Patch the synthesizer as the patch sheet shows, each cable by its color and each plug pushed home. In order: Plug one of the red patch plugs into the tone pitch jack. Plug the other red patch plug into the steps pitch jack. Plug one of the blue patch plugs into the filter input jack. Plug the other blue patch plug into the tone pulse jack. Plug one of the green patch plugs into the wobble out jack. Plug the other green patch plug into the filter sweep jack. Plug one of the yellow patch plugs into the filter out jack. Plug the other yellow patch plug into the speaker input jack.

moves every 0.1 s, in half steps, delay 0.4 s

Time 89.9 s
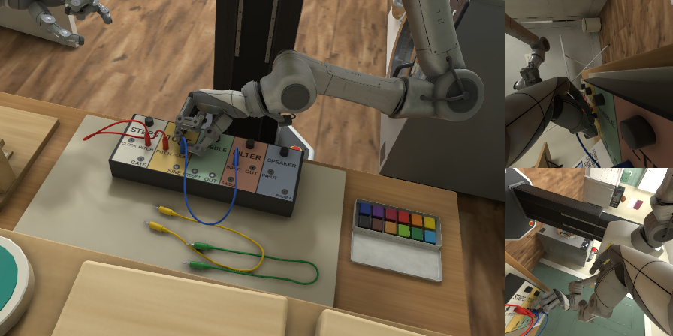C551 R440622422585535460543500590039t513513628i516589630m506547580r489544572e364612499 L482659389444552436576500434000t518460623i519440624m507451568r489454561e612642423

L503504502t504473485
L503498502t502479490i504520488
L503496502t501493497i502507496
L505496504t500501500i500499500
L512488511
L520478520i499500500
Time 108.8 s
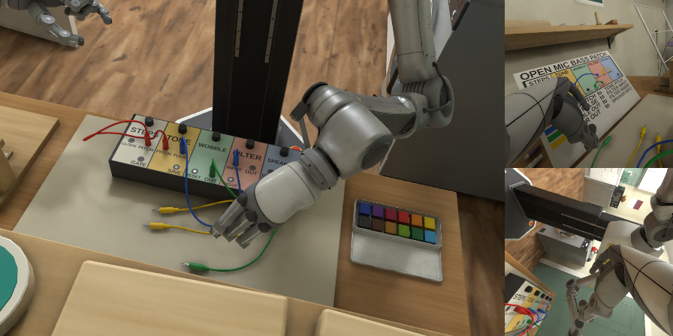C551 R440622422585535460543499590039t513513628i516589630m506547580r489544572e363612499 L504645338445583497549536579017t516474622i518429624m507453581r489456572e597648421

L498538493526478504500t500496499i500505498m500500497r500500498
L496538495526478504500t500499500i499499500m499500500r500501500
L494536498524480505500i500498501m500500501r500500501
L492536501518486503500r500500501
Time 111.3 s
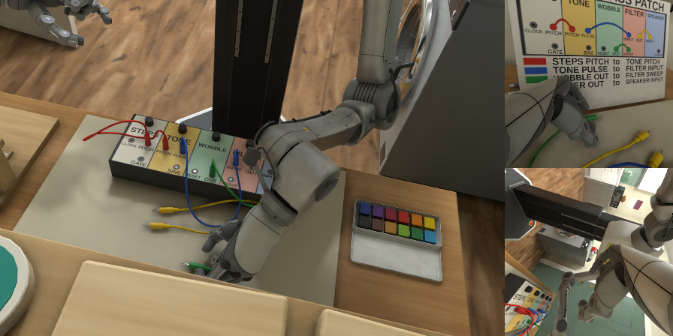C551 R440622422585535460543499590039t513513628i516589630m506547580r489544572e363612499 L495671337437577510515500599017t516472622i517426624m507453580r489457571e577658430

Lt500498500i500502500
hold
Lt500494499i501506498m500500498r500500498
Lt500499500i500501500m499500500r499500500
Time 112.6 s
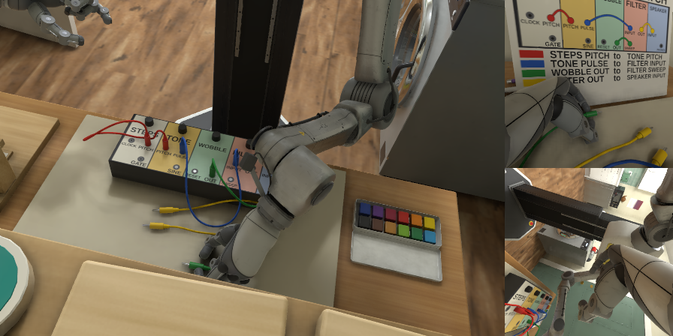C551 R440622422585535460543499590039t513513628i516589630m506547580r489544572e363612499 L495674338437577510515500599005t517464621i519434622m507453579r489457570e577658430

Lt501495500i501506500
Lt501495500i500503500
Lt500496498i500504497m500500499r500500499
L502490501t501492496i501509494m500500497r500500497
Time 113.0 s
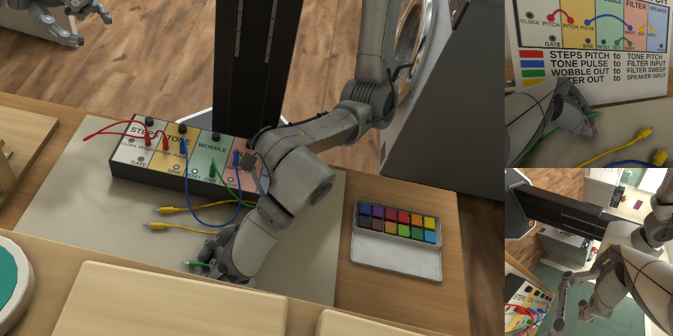C551 R440622422585535460543499590039t513513628i516589630m506547580r489544572e363612499 L495674338437577510515500599001t518461623i519436624m507453580r489457572e577658430

L502478501t501488494i502513492m500500496r500500497
L503462502495504496500t501488495i502511495r500500497
L502452504489510495500t500492497i501508497m500500497r500500497
L501450506481516491500t500494498i501505498m500500497r500500497
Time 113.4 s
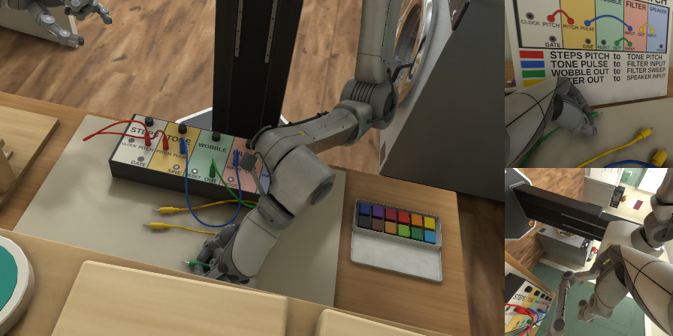C551 R440622422585535460543499590039t513513628i516589630m506547580r489544572e363612499 L495673338437577510515500599000t518459622i519439623m507453579r489456570e577658430

L500454507477520488500t500494498m500500497r500500497
L501456508476522485500t500494497m500500497r500499497
L501456508475524487500t500494497m500500497r500499497
L501458508475524487500t500493497i501506497m500500497r500499497
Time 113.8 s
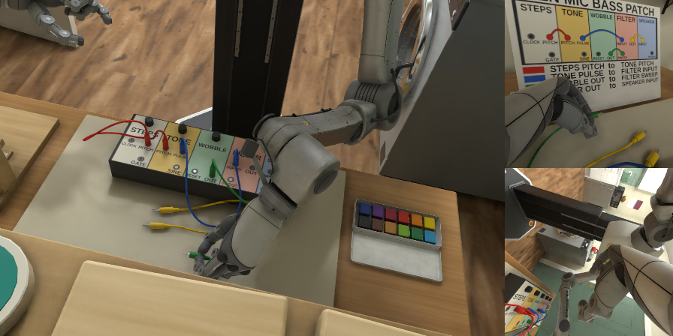C551 R440622422585535460543499591039t513513628i516589630m506547580r489544572e363612499 L495665338440579508520505598000t518459623i519439624m507453576r489456567e578657428

L501462508477522488500t500493497m500500497
L501460508477522488500t500493498i501505498m500499497r500499498
L502462511475522487500t500493498
L503462512475522487500t500493498m500499498r500498499
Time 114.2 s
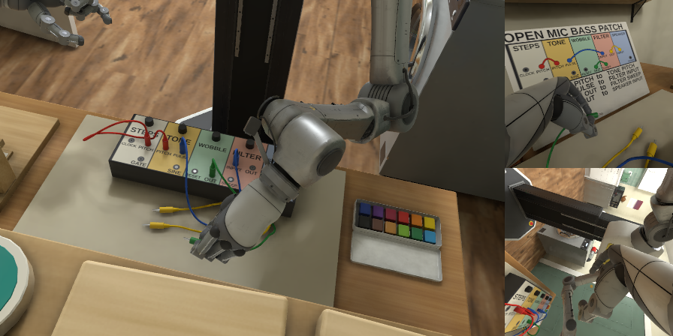C551 R440622422585535460543499591039t513513628i516589630m506547580r489544572e363612499 L495656339451587501539521589000t518459622i519439624m507453571r489455562e585651422

L503464512475524487500t500494497
L505466514475524487500t500493497i501506497
L504468515475522487500t500493497
L503470520477522488500t500494497
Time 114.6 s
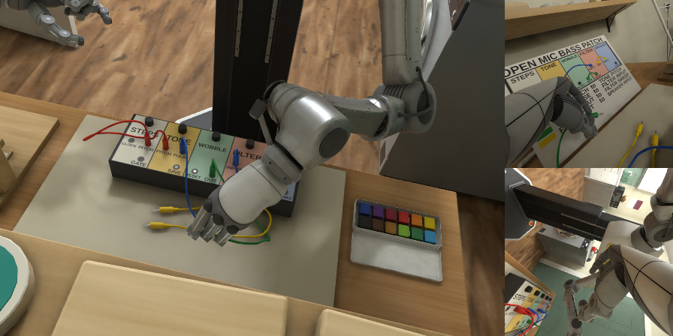C551 R440622422585535460543499591039t513513628i516589630m506547580r489544572e363612499 L496648341460591491556532577000t518458623i519439624m507452568r489454560e591647417

L506472522478522486500t500494497
L507474525476522485500t500494497
L507478528475524487500t500493497i500505498
L510482530475524487500t500493497
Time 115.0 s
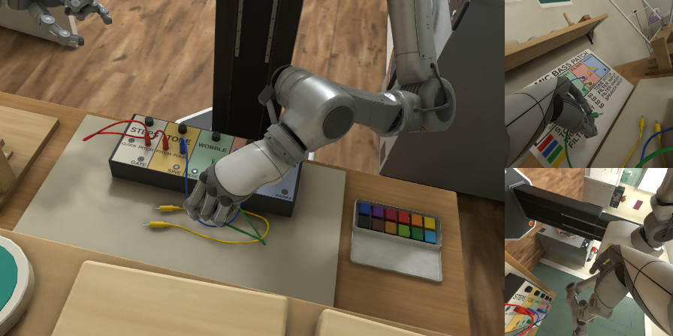C551 R440622422585535460543499591039t513513628i516589630m506547580r489544572e363612499 L496641343467592480571538559000t518459623i519439624m507452567r489453560e597641413

L512484531477522488500t500493497
L511488533477522488500t500493498i501505498
L510492534476522485500t500493498
L508496536476522485500t500492497i501506497
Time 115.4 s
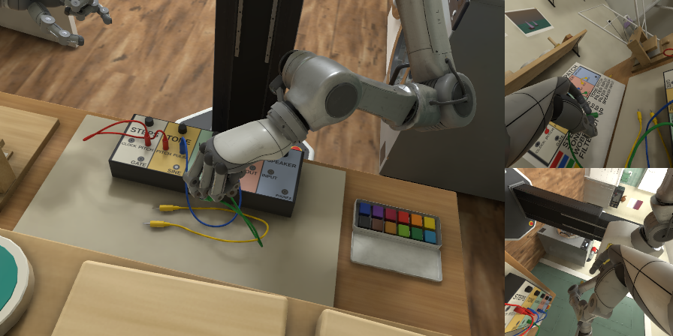C551 R440622422585535460543499591039t513513628i516589630m506547580r489544572e363612499 L498636349473591468584539538000t518459622i519439624m507452567r489453560e604636411

L510498534475522487500t500493496
L511500535475524487500t500494497i501505498
L513502537478524486500t500494497e528484506
L513502537478522486500t500493497i501506497e527486507
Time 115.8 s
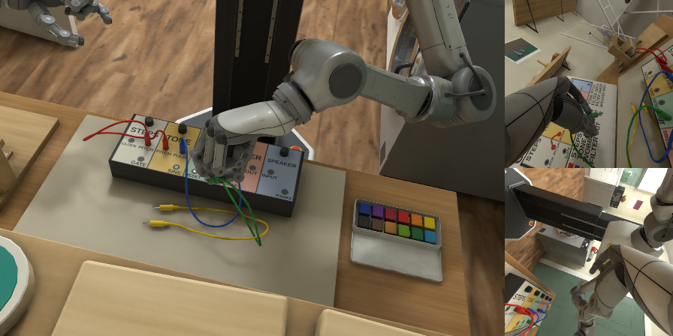C551 R440622422585535460543499591039t513513628i516589630m506547580r489544572e363612499 L500635355476586455592535517000t518458623i519439624m507452567r489453560e610632411

L513504537475522487500t500493498i501505498
L513506537475522487500t500493497
L512508538476522485500t500493497
L511512535476522485500t500494497
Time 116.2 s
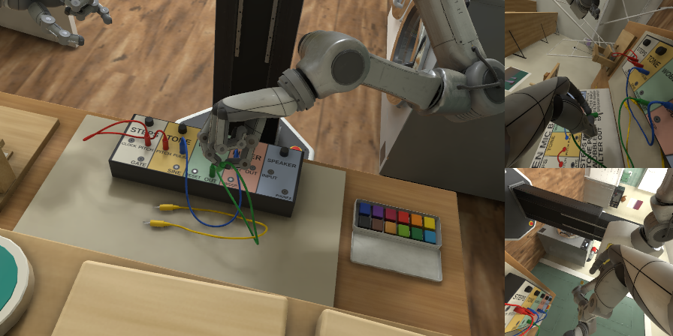C551 R440622422585535460543499591039t513513628i516589630m506547580r489544572e363612499 L502635362476579444596526495000t518459622i519439624m507452567r489453560e617629413

L511520533475522487500t500494497
L510528530475524487500t500494497
L511534523476522485500t500494498
L508540516478522486500t500494498
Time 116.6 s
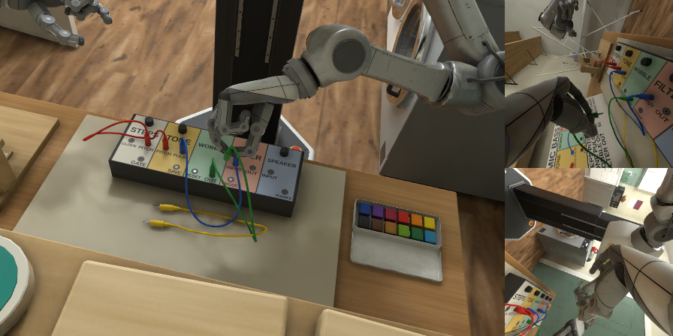C551 R440622422585535460543499591039t513513628i516589630m506547580r489544572e364612499 L504636369474571435596514477000t518459622i519439624m507452567r489453560e621626414

L505540511479520487500t500493498
L502534507486512492500t500493497
L502524504t500494497
L500512503500502500500t500494497
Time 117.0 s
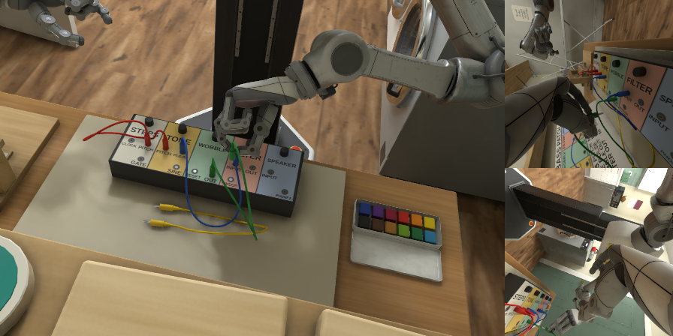C551 R440622422585535460543499591039t513513628i516589630m506547580r489544572e363612499 L506643374469560426591496458000t518459622i519439624m507452567r489453560e627624417

Lt500494497
Lt500494497
Lt500494497
L502500501t500494498
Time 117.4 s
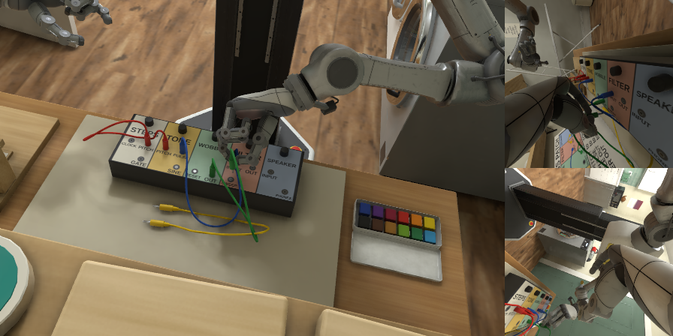C551 R440622422585535460543499590039t513513628i516589630m506547580r489544572e363612499 L506649375467557425588490454000t518459622i519439624m507452567r489453560e627625419

L503506502504500505500t500494498
L505512504506500509500t500493498
L506514502507500510500t500493497
L504512501506500509500t500494497
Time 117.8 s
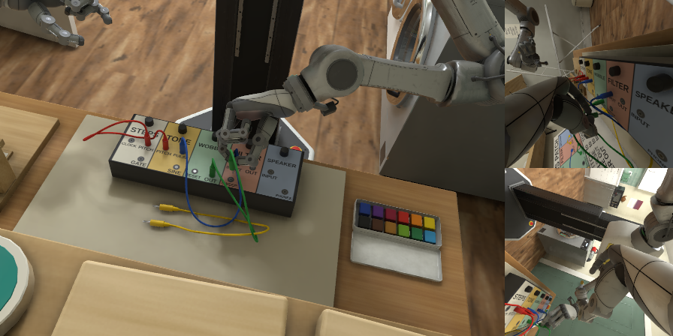C551 R440622422585535460543499591039t513513628i516589630m506547580r489544572e363612499 L506649375467557425588490454000t518459622i519439624m507452567r489453560e627625419

L502512501t500494497
L502510501t500494497
L502508501t500494497
L500508503t500494498
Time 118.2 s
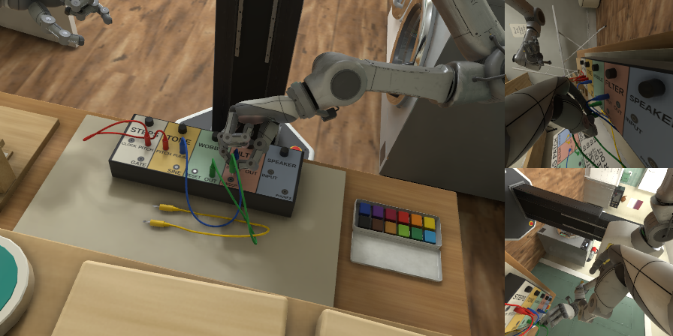C551 R440622422585535460543499590039t513513628i516589630m506547580r489544572e363612499 L506652375463558427588498453000t518458622i519439624m507452567r489453560e629626422

L500508503i501506497
L502508501
hold
Lt501492497i501507497
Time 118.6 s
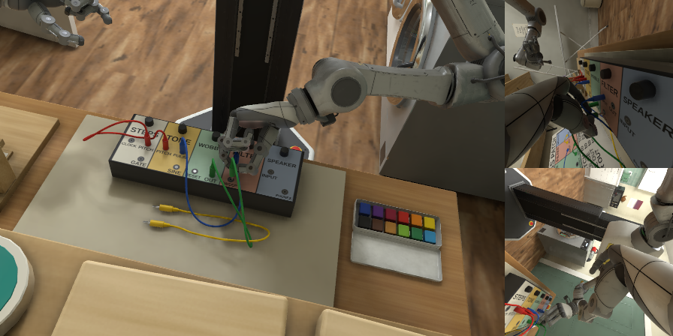C551 R440622422585535460543499590039t513513628i516589630m506547580r489544572e363612499 L506655375462558428588499453000t518459622i519439624m507452567r489453560e629627423

Lt501491496i501508496
Lt501490496i501510495
Lt501488495i502511494
L502502501t502486494i503513493
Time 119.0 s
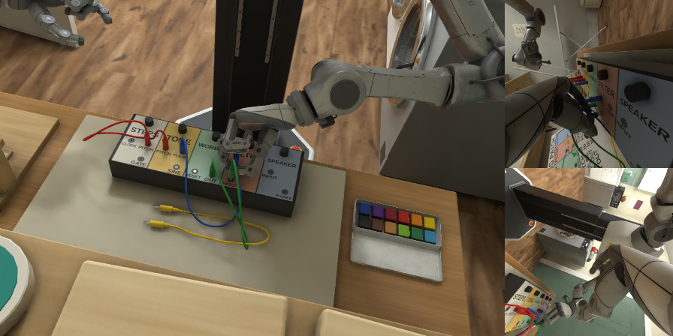C551 R440622422585535460543500590039t513513628i516589630m506547580r489544572e364612499 L506656375462558428588499453000t518459623i519439624m507452567r489453560e629628424

L502504501t502479491i504519489m500500501
L502508501t503475487i505524485
L503514502t503473486i504525483
L503520502t503473485
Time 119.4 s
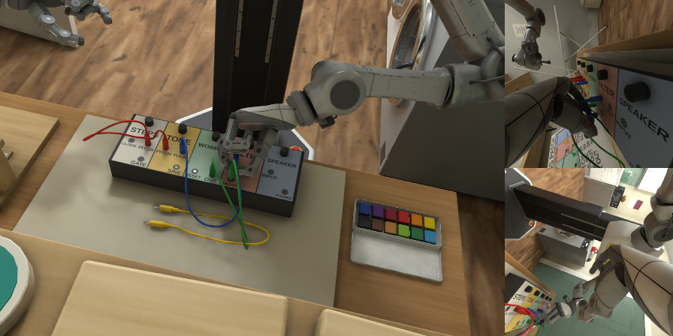C551 R440622422585535460543499590039t513513628i516589630m506547580r489544572e364612499 L506656375462558428588499453000t518459622i519439624m507452567r489453560e629628424

L503522500t503473485
L504524501t503473485i505525483m500500499
L504522501t503473485
Lt503473486
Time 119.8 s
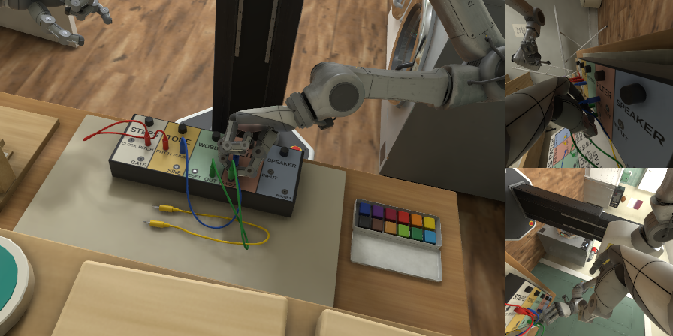C551 R440622422585535460543500590039t513513628i516589630m506547580r489544572e364612499 L506657375462557427588499453000t518458623i519439624m507452568r489453560e629629425

Lt503473486
Lt503473486
L504512501t503472486
L504504501t503472486
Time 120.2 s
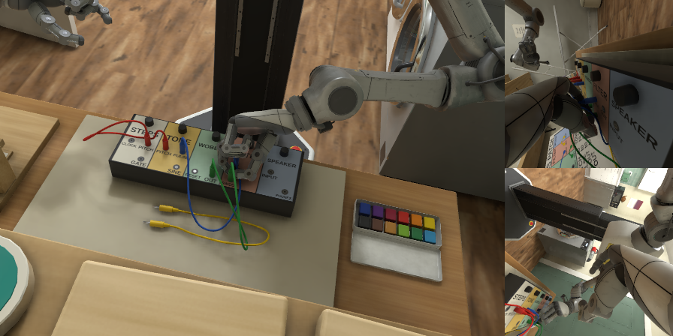C551 R440622422585535460543500590039t513513628i516589630m506547580r489544572e364612499 L506659375462557427588499453000t518459623i519439624m507452567r489453560e628629425

L504498501t503473486i505525484
Lt502481490i504518489m500501503r500501502
L503496502t500497496i501504496m500501506r500503507
L507484508t498508499i499494499m499501511r500501507
L509468514499500502500t500502500i500499500r500503508
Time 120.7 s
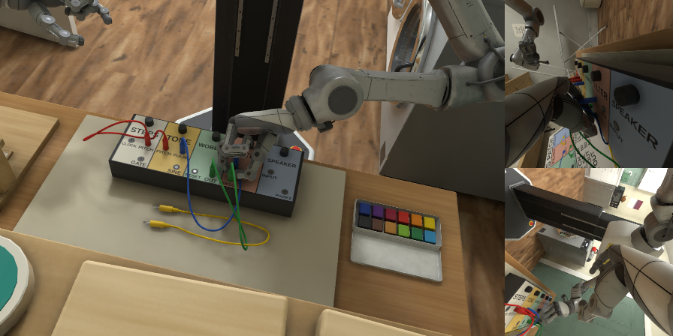C551 R440623422585535460543499590039t513513628i516589630m506547580r489544572e364612499 L506658375462558428588499453000t518458623i519439624m507452567r489453560e629629425

L513452522502498501500t499505501i499497501m499500507r500501505
L513442527505494504500t499505501i499496501
L509442521514486508500t499508500i499492500
L505450514522480511500t499510500i499490500
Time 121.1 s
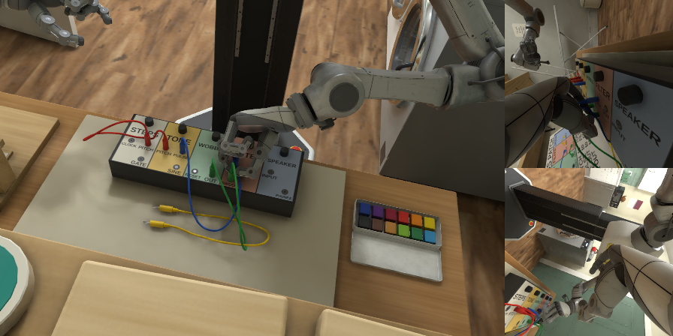C551 R440622422585535460543499591039t513513628i516589630m506547580r489544572e363612499 L507655376462558428588499453002t518462622i519435623m507453577r489456568e630628425

L501456506525476511500t498511500i499489500
L497458500525476511500t498511500i498490500
L490464493525476511500t498511502i499490502
L483470485526476512500t498511505i500490505e457528484
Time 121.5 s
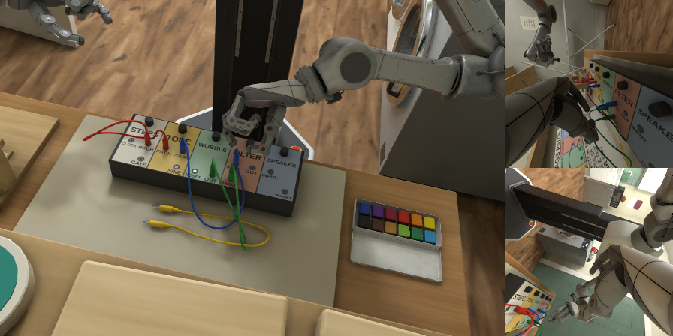C551 R440622422585535460543499591039t513513628i516589630m506547580r489544572e363612499 L509644380466563430592508462013t516470622i518428624m506453580r489456571e631627425

L479478477526476512500i500493505
L479484475525476511500t499505503i500497503
L479488475523476512500
L479492475523476512500
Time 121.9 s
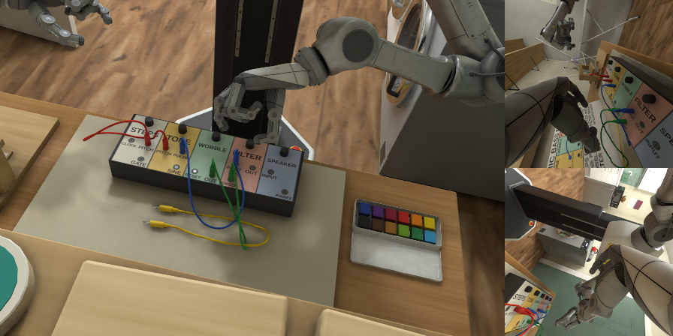C551 R440622422585535460543499590039t513513628i516589630m506547580r489544572e364612499 L507637379472574438596521482033t514483625i516414627m506453580r489456571e625631423

L481494476525476511500t500499500
L481494476525476511500
L479494475523476512500
L479496475523476512500
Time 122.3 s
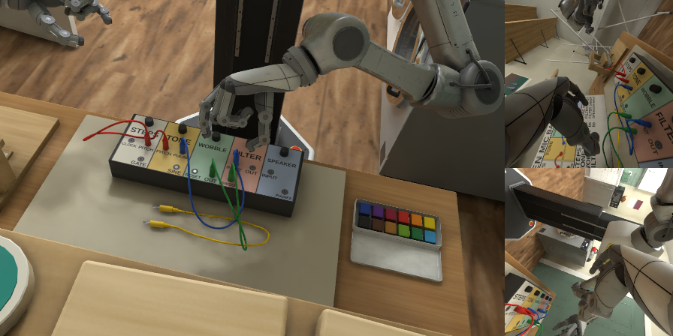C551 R440622422585535460543499591039t513513628i516589630m506547580r489544572e363612499 L502635373476582449595531505040t513488628i516411630m506453580r489456571e614637419

L481498476525476511500t500501500
L482500477525476511500
L483500475523476512500
L482502474523476512500
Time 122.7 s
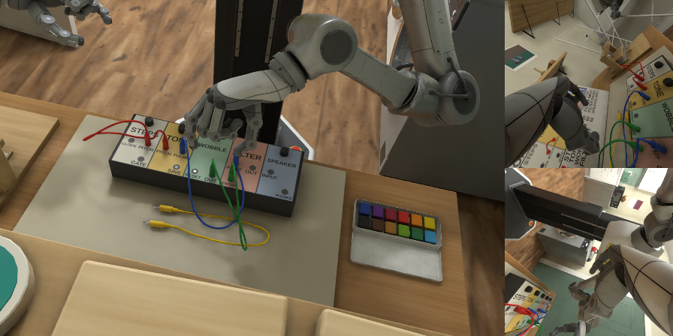C551 R440622422585535460543499590039t513513628i516589630m506547580r489544572e363612499 L497634368477589461589535528038t513487628i516411630m506453580r489456571e604641417

L483506475525476511500
L485508477525474511500t501498498i500502498
L484512478525474511500t501494495i500505495
L485516479523476512500t502492494i500508494
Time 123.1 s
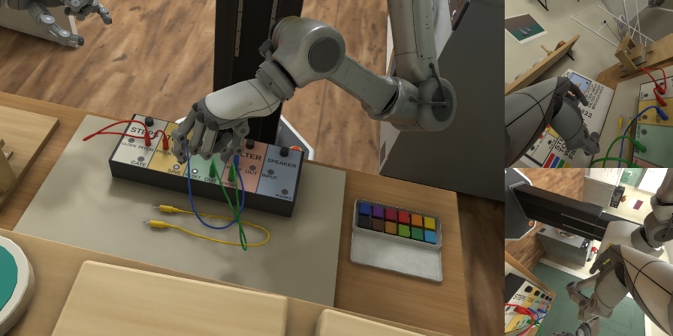C551 R440622422585535460543499590039t513513628i516589630m506547580r489544572e363612499 L493635364475593473581535547039t513487628i516411630m506453580r489456571e596643416

L489520482523476512500t502490496i501509496
L490522483525476511500t501492499i501510499
L492526487525476511500i501511500
L494530491523476512500t500497500i500505500
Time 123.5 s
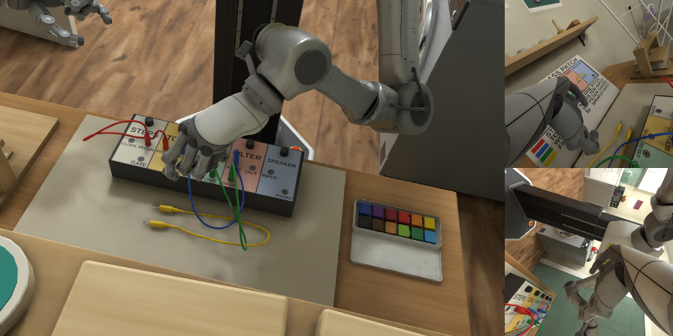C551 R440622422585535460543499590039t513513628i516589630m506547580r489544572e363612499 L489638359471595487567530568033t514483625i516415626m506453580r489456571e587647415

L497530490523476512500t501497500i501505500
L497532490525476511500
L498534493525476511500t501496500
L496534495525476511500t501495500e483510513
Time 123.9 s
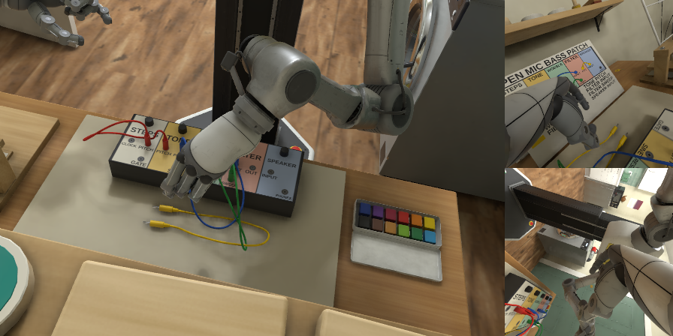C551 R440623422585535460543499590039t513513628i516589630m506547580r489544572e363612499 L486644355463593500549519585018t516474622i518428624m506453580r489456571e577651420

L495536496525476511500t500496499i500505498m500500499e499504504
L495538496525476511500t500499500i499501500m501500500e506502502
L496538499525476511500t500499500e505502504
L496540499522478511500e495506511
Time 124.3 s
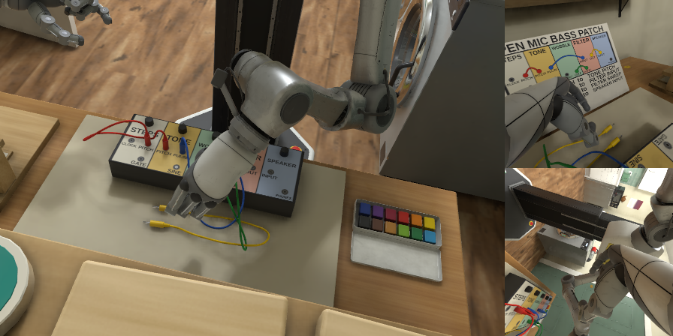C551 R440623422585535460543499590039t513513628i516589630m506547580r489544572e363612499 L485652354454588511532505595012t516470622i518430624m506453580r489456571e572654424

L493538502514484508500e491510516
L492532504508492503500e500504507
L498520503e506500499
L502506501e504498498
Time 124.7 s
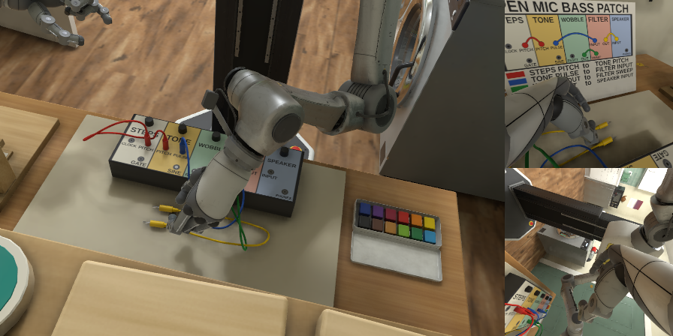C551 R440622422585535460543500590039t513513628i516589630m506547580r489544572e363612499 L483660353445582518515489598009t517468622i518431624m507453580r489456571e573655425

hold
hold
L492508504498498499500
L482520507500496497500e494500498
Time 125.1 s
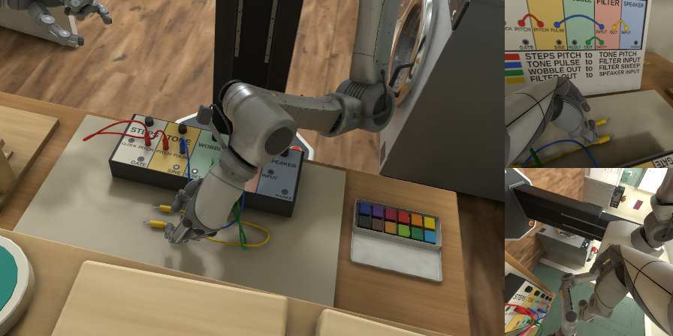C551 R440622422585535460543499590039t513513628i516589630m506547580r489544572e363612499 L481665354443580518512486598009t517468622i518431624m507453580r489456571e573656426

L479524509500496497500e503494490
L482522507500496497500e499496494
L486520505e492502501
L492518504e492504504
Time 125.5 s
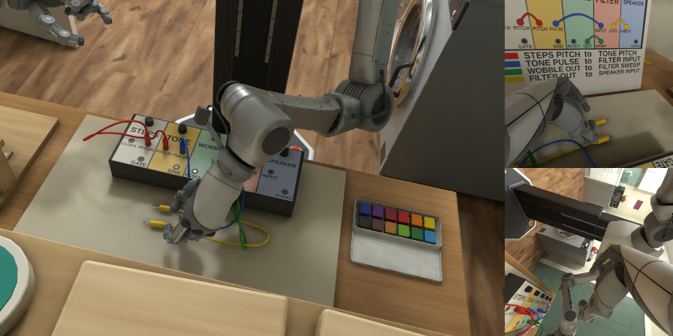C551 R440623422585535460543499590039t513513628i516589630m506547580r489544572e363612499 L479667354444581517510486598009t517468622i518431624m507453580r489456571e572656426

L495512504
L498508503t500498500i500502500
Lt501495500i501506500
L502502501
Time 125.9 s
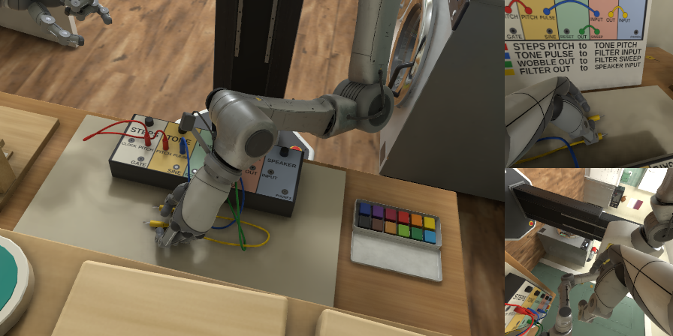C551 R440623422585535460543499591039t513513628i516589630m506547580r489544572e363612499 L476672355445582516508486599009t517468622i518431624m507453580r489456571e572656426

L502500501t501495500i501506500
Lt501495500i501505500
Lt501495500i501505500
Lt500499500i500501499
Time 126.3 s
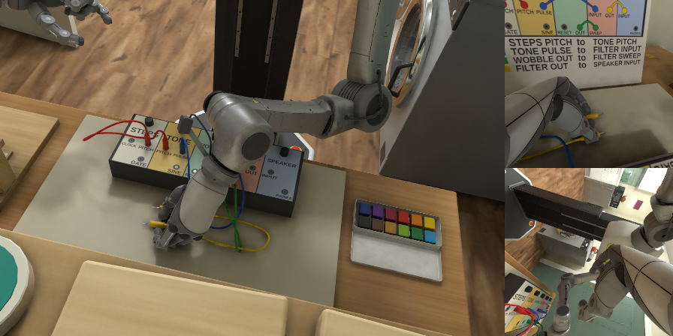C551 R440622422585535460543499591039t513513628i516589630m506547580r489544572e363612499 L475674355445582516508486599003t517464622i519436624m507453580r489456571e571656427

Lt500495498i500506497m499500499r500500499
L502498501t501490496i502511494m500500496r500500497
Lt501487494i502513492
Lt501487494i502512493m500500496r500500497
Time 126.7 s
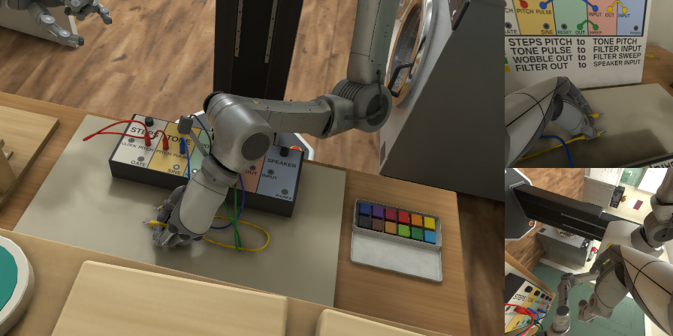C551 R440622422585535460543499591039t513513628i516589630m506547580r489544572e363612499 L475674355445582516508486599000t518461623i520439625m507453580r489456571e571656427

L502496501t501488495i502510495m500500497r500500497
L502486501t500492497i501506497m500500497r500500497
L502476501497500500500t501493498i501505498m500500497r500500497
L503462502494504498500t501493498m500500497r500499497
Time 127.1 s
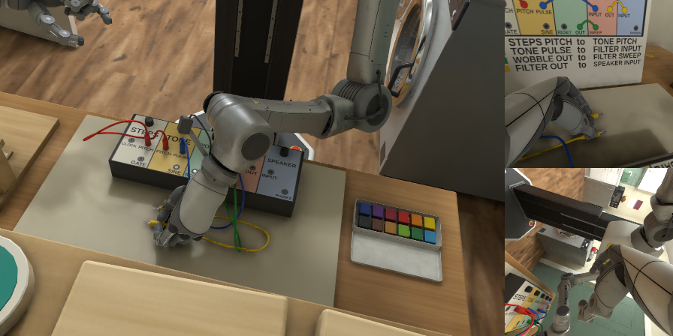C551 R440622422585535460543499590039t513513628i516589630m506547580r489544572e363612499 L475674355445582516508486599000t518460622i519441623m507453576r489456568e571656427

L505450504488510496500t501493498m500500497r500499497
L505446506480518493500t501493498m500500497r500499497
L504450508477522491500
L505452506474522491500t501493497m500499498r500499498
